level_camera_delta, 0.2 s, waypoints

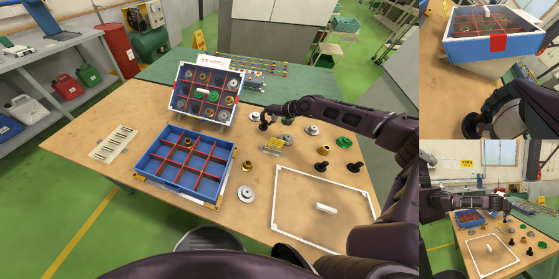R 254 455 456, -6 99 9, -55 -11 83, 13, tips 13 26 104, 20 52 105, 5 52 105, -9 35 48, -18 34 43. Base. Head 0 52. Camera 530, 0 79 62, 100 0 0

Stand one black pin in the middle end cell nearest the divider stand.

R469459485500500500487t501513496i499494498m499493497r500500500l501499500 B500500500 E500499
